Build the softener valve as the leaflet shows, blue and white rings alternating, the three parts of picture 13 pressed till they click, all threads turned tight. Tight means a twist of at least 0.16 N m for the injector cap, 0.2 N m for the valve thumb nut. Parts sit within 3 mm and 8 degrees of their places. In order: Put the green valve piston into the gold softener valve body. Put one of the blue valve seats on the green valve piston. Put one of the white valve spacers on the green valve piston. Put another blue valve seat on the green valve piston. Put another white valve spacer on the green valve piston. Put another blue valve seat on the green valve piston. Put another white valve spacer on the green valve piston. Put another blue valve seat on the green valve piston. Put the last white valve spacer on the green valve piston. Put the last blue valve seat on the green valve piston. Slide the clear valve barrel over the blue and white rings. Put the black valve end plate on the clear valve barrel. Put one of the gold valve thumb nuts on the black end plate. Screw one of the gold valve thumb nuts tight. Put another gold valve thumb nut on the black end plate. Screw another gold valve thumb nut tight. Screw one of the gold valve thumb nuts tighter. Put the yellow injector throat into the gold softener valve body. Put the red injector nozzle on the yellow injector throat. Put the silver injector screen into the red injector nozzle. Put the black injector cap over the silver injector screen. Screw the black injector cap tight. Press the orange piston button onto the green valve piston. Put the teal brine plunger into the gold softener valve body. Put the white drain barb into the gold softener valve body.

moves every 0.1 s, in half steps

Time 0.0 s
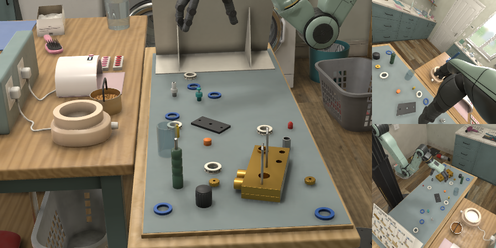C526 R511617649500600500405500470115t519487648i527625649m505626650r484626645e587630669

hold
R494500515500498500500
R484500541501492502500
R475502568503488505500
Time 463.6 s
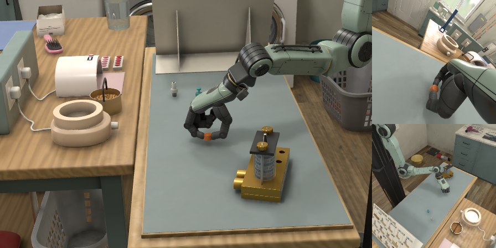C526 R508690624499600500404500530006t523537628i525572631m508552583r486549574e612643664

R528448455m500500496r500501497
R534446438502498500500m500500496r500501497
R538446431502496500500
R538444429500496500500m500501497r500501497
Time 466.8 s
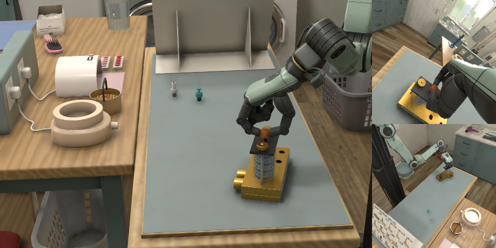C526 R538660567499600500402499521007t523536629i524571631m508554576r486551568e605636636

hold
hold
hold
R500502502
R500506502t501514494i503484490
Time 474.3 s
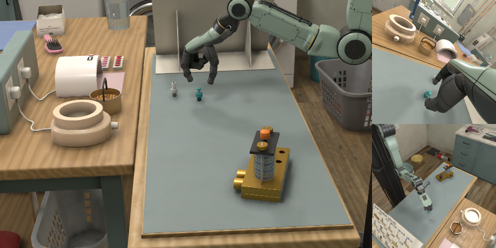C526 R504676697500600499407500538029t519523649i520589650m508552590r487548579e614643671

R494510517
hold
hold
hold
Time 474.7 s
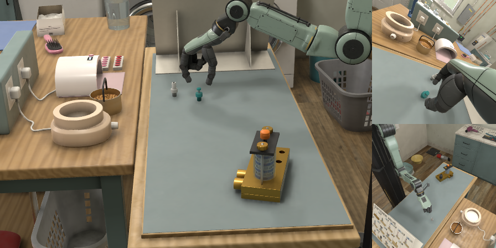C526 R503677699499600500407499538029t519523649i520589650m508552590r487548579e614643672

R498506500t500504500i500497500
R497514497t500506500i500495500
R499520496500500498500i500495500
R499522496t500505500i500495500
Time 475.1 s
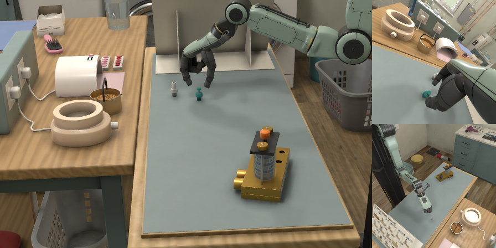C526 R503679698500600500407500538023t520527649i520586650m508552590r487548579e614643671

R499520498t500505500i500495500
R500520500t500505500i500494500
R500514500t500505500i500494500
R500510500t500505500i501494500
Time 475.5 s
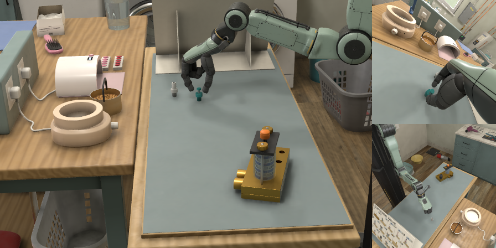C526 R503684698500600500407500538014t520533649i520580650m508552590r487548579e615643671

Rt500505500i501494500
Rt500505500i501494500
Rt499506500i500494500
Rt499506500i500494500
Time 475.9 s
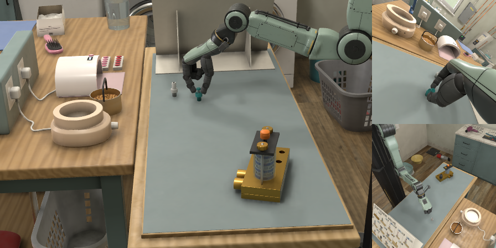C526 R503685698500600500407500538003t520540649i521571650m508552590r487548579e615643671

Rt500506500i501494500
Rt501505498i501495498m500500499
Rt502511496i502489496m500500496r500500497
Rt502518493i503483493r500500496
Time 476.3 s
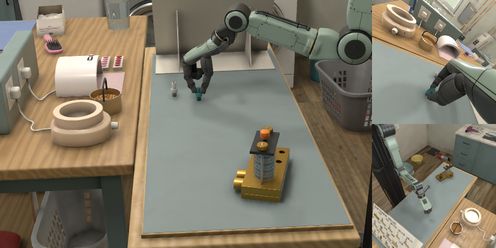C526 R503685698500600500407500538000t519542649i522569650m508553588r487548579e615643671

Rt502518493i503483493m500500496
Rt502518494i503482493m500500496r500500497
R500496498m500500496r500500497
R504482491m500500496r500500497
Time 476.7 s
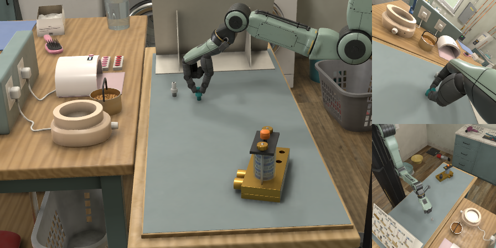C526 R503684698500600500407500538000t519543648i522568650m508553583r487548574e615643671

R509468480t503518494i502483494m500500496r500501497
R521464456
R531468432500500502500m500500497r500501497
R538470415
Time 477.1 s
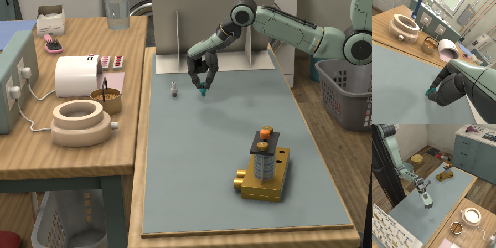C526 R507677688499600500407499538000t519543648i522568650m508553579r487550570e620644670

R542472407m500501497r500501498
R542476405500498500500
R538478404t504518494r500502498
R538478404500500500500
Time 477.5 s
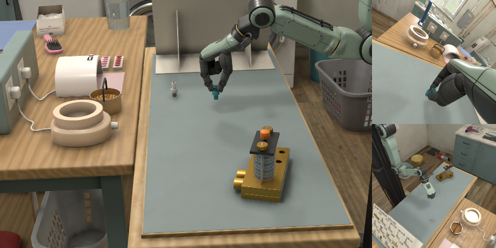C526 R516671668498600501407497537000t519543648i522568650m508554576r486551568e628644670

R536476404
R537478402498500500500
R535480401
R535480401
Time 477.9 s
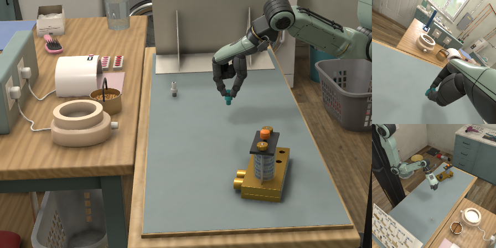C526 R523667649497600502408496538000t520543648i522568650m508554576r486552567e627644672

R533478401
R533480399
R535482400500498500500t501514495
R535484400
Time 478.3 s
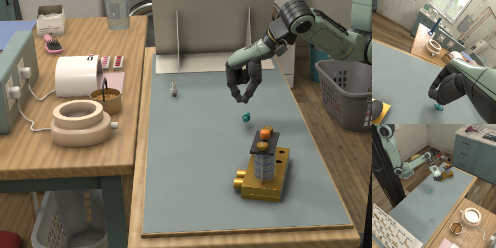C526 R531662627496600502408496538000t521549647i523562648m508554576r486552567e621644668

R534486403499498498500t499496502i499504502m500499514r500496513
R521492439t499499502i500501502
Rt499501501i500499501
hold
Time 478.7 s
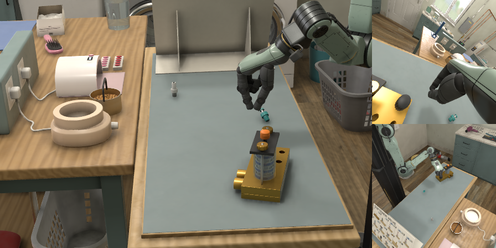C526 R537660611496600502407495537000t519547649i522564651m508553589r487548579e616643662

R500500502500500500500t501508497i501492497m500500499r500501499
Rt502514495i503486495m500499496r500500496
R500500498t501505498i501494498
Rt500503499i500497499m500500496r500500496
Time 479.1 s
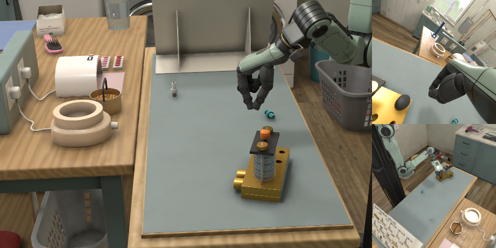C526 R537660611496600502407495537000t520549648i523563650m508552586r487548576e616643662

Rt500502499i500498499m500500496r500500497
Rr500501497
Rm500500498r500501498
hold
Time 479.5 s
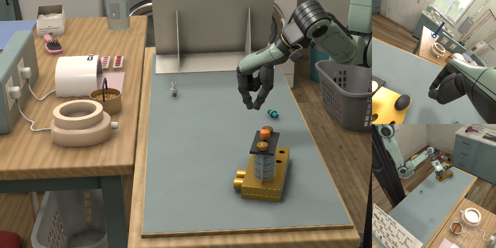C526 R537660611496600502407495537000t519548648i523563650m508552582r486549573e616643662

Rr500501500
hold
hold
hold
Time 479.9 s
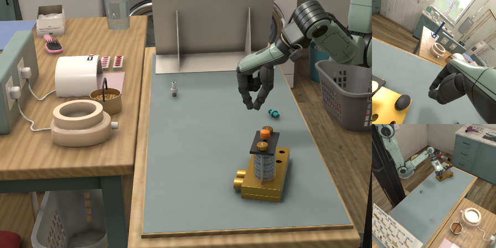C526 R537660611496600502407495537000t519548648i523563650m508552582r486550573e616643662

hold
hold
hold
hold
hold
hold
Rt500502499
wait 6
R488504524494494500500
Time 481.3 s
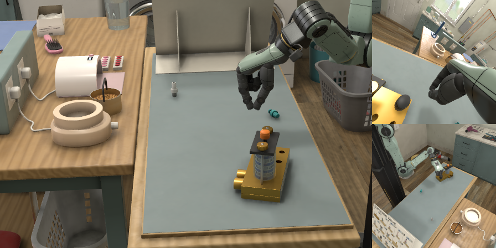C526 R536660611496600501407496536000t519547648i523563650m508552582r486550573e616643662

R473510549486486499500t500498500i499503500m500500502r500499501
R467514558484484498500t500486501i498515501m500500505r500499504
R467514558484484500500t500477501i497525501m500500507r500499506
R470514554481484501500t500478500i498523500r500499506
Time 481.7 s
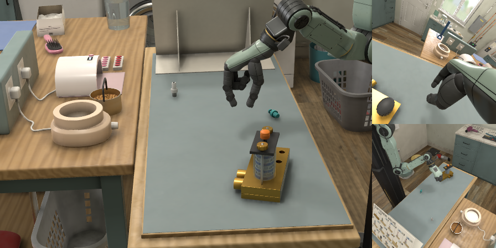C526 R530663623498599489403501525018t519530649i520582651m508552588r487549578e623644670

R475514550481484502500t500487500
R478514548483484502500r500500501
R480514549483484502500i499501500
R484514548481484501500t500501500i499499500
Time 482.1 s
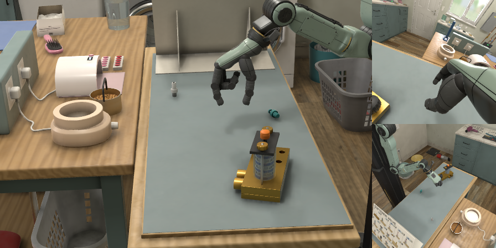C526 R525666633501597475401504511031t519522649i519591650m508552589r487548580e630643673

R487514546481484501500
R493516546482486500500
R501516546480486499500
R507516547480486497500
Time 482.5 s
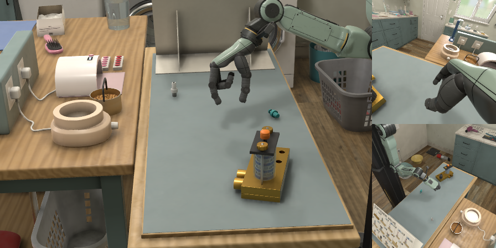C526 R524669643505591460400505499029t519523649i519590650m508552589r487548580e634643670

R518518552481486495500
R526520554481486495500
R535522552481486495500
R545522552481484495500
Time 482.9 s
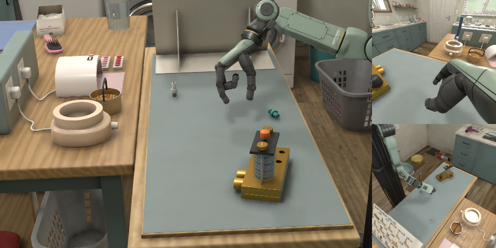C526 R531673654513584447401507486029t519523649i519590650m508552589r487548580e633643666

R551522554481482495500
R558522556482480498500
R564524557482476498500
R563526553484474500500
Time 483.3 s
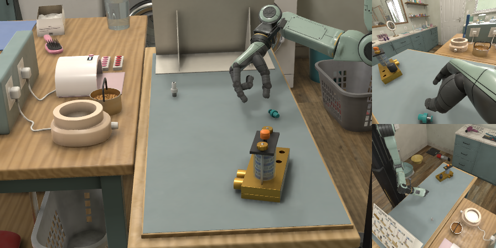C526 R545678666522575438405503470029t519523649i519590650m508552589r487548580e630643664

R558526547485476501500
R547528534490480498500
R533528525494484499500
R517518513
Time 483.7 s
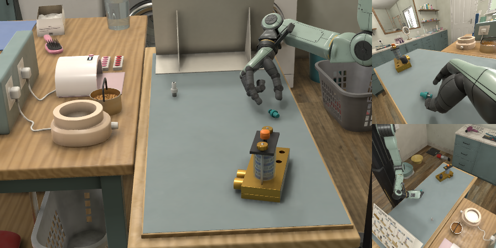C526 R555683673529570435409499458029t519523649i519590650m508552589r487548580e626644666

R505506503500496498500
hold
hold
R500508494t500503500i500495500
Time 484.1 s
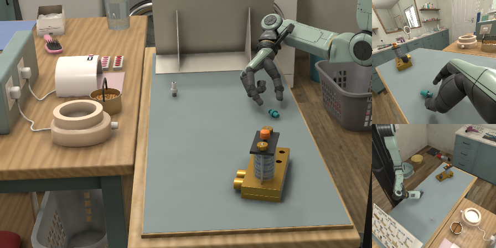C526 R555684673530571436410499457029t519523649i519590650m508552589r487548580e625644666

R501514488t500505500i500494500
R501520486i501493500
R499524485502502499500t500504500i501493500
R501524486t500504500i501493500
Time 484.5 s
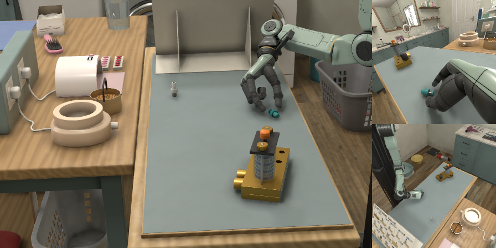C526 R555689670530571436409501458019t519528649i520581650m508552589r487548580e627643665

R502520490t500504500i500494500
R501516496t500504500i501494500
R499510498t500505500i501494500
Rt500505500i501494500
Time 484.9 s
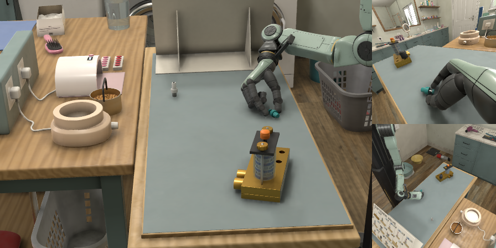C526 R555691669530571436409501458012t520532649i521573651m508552589r487548580e627643665

Rt499506500i500494500
Rt499507500i500494500
Rt499508499i501494500
Rt499509499i501493500
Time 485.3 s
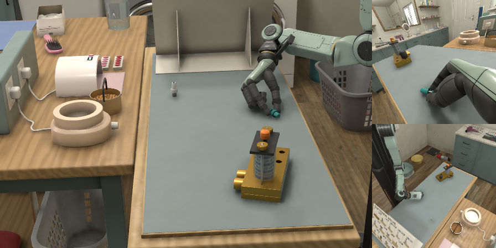C526 R555691669530571436409501458005t521536650i522567651m508552589r487548580e627643665

Rt499508499
Rt499506498i501495498
Rt499511497i501491497m500500497r500500497
Rt499515495i502487495m500500496r500500496
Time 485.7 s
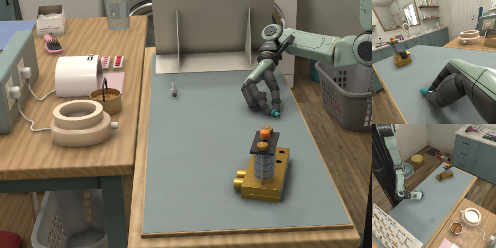C526 R555691669530571436409501458002t521538649i522564650m508552587r487548578e627643664

Rt499516495m500500496
Ri502487495m500500496r500500497
Rm500500496r500500497
R498500500t500515496m500500496r500500497
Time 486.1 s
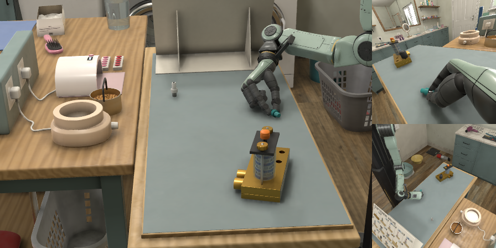C526 R555691669530571436409501458000t521539649i522564650m508552582r487548574e627643664

R493486496501500502500m500500496r500501497
R484472490507500504500m500500496r500501497
R466474477517500504500t501511497i502490497m500500497r500501497
R451482463527498509500t501507498i501494498m500501498r500501497
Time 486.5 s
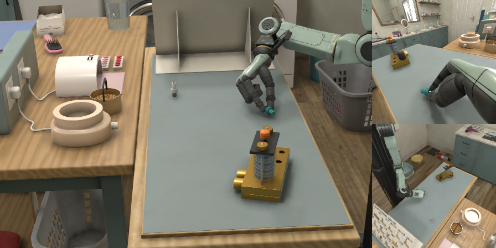C526 R549687665528578444409502458000t520539649i522565651m508553577r487550570e629643664

R447486458532498512500t501508498i501492498r500501498
R448488460534500513500t501509498i501491497r500501499
R453490464534500513500t501511497i502489496r500501499
R459492465536500513500t501512497i502488496m500501499
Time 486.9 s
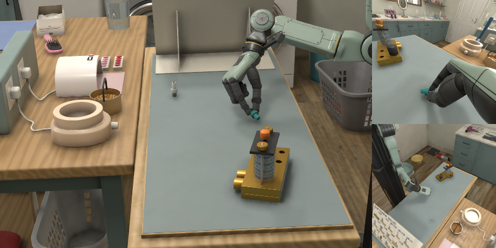C526 R538685658522592467410507457001t520539649i522564650m508553577r486551568e631643666

R465494469535500515500t502514496i502488496
R470494470533500516500t502515496i502487495
R474494471533500516500i502486495
R476494473534500514500t502515496
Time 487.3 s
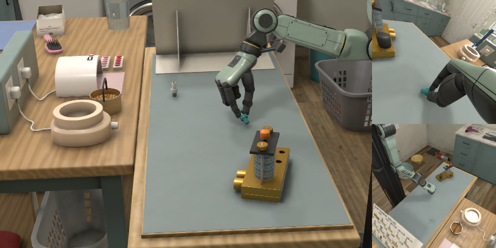C526 R532685653513599490409508459001t520539649i522564650m508554576r486551568e634643668

R480494474533500516500
R482496475533500518500t502513497i502488496
R485496476531502516500t502514496i502486495
R489496477531504516500t502510497i502490497
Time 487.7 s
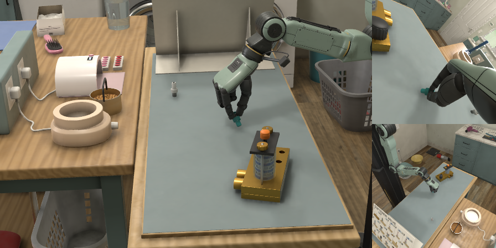C526 R527683648500598519408508462000t520540649i522565651m508554576r486551568e634643672

R489496477531504518500t502511497i502489496
R491496477531502518500t502512497i502487496
R491496477533504518500t502514496i502486495
R491498477533504516500i502485495
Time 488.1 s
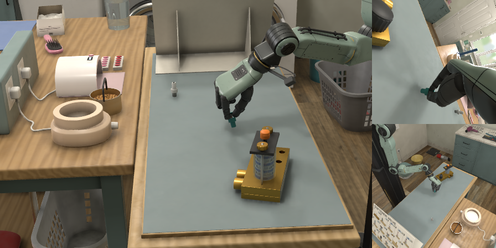C526 R524682644488590543406504467001t520540649i522564651m508554576r486551568e632643675

R491498477531504516500
R493498478531504516500
R493504480534502514500
R493506480530502512500
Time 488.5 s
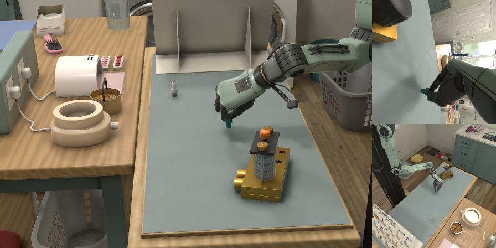C526 R522682640480574564405501469000t520540649i522564651m508554576r486551568e626644673

R497504487517502506500
hold
Rt503513496i502488495
R500500502500500500500t502509497i501492497
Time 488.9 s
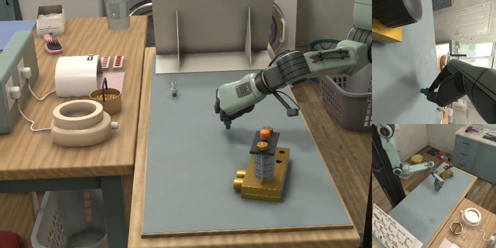C526 R522682639479571567405500470001t521539649i522564651m508554576r486551568e624644671

Rt502508498i501494498m500499501
Ri501493498m500499502r500500501
R500506498500500502500r500500502
R500510500501500504500
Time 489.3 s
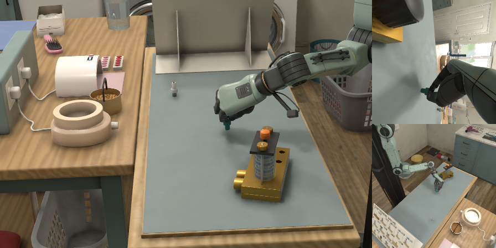C526 R521683639478570568405499470001t521539649i522565651m508553578r486551569e624644671

R502510500
R502510499501500504500
R500512498501500504500
R500512498501498504500
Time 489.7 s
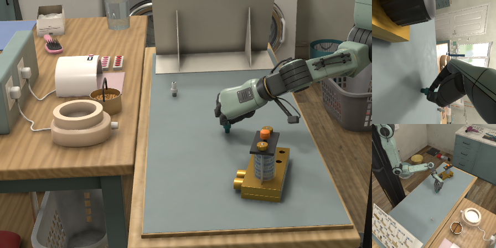C526 R521685639476569568405497470001t521539649i522565651m508553578r486551570e624644672

hold
R501502502500500500500i501491497m500500501
R500502502t502509498i501490497m500501500
Rt502508498i501492497
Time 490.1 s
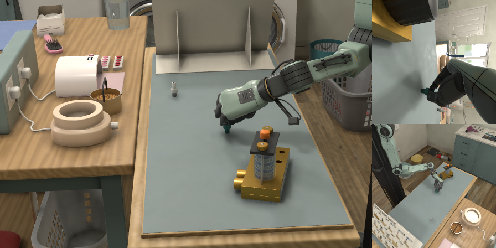C526 R522685639475569568405496470001t521539649i522565651m508554578r486551570e625644672

Rt502507498i501493498m500500499
R500504502t500502499i500498499m500499500
Rt500499500i500501500
hold
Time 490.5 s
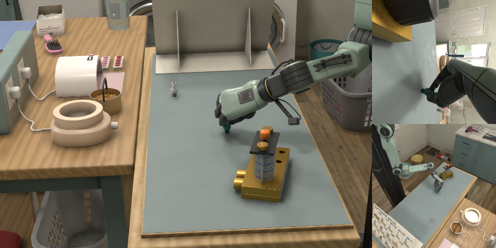C526 R521685639475569568405496470002t520538649i522566651m508553578r486551570e625644672

R500504500t501499500i500501500
Rt501499500i500501500
Rt501497500i500504500
Rt501493500i499510499m500500502r500499503
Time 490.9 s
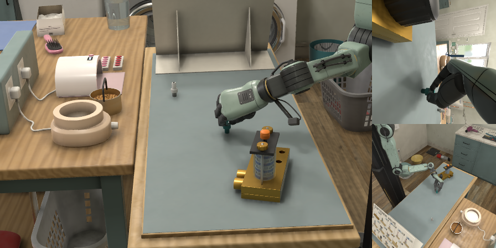C526 R521685638475569568405496470005t520536649i522568651m508553578r486551570e624644672

R501500502t500490500i498516499m500499506r500498506
R500478502t499490500i498518498m500500505r500498507
R500454500498500500500t499491500i498512500r500499506
R500454502487500495500t499491500i499508501m500500503
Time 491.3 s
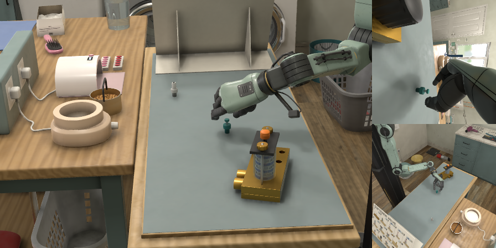C526 R522679639476571567405496470027t520524649i519587649m508553583r487549578e625644672

R499468506474500489500m500500503r500500502
R498480508468500488500t500498500
R498488510466498487500m500500503
R498492510466498487500t500502500
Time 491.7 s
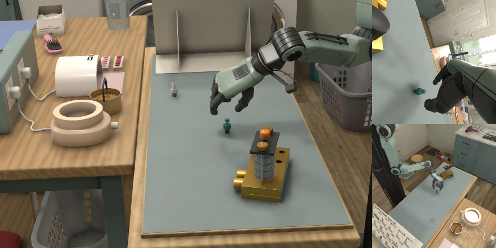C526 R521676640483587547405498470032t519520649i519590650m508553587r487549579e627643674

R498492508466500487500t500502500m500500502
R498492508466500487500m500500502
R496492509466500489500
R496494509466500489500
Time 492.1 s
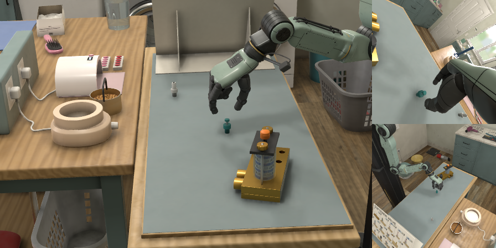C526 R521675640490596525405498470030t519522649i519590650m508552589r487549579e630643673

R498496510466500487500
R498508508470500488500
R499518506476500490500
R499514504487500495500
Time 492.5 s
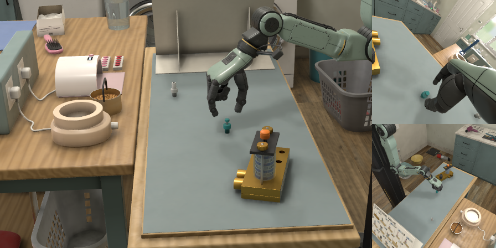C526 R521677641500600501405500470030t519522649i519590650m508552590r487549579e630643671

R500504502496500499500
hold
hold
R500504498t500503500i500497500
R499512498t500506500i500494500
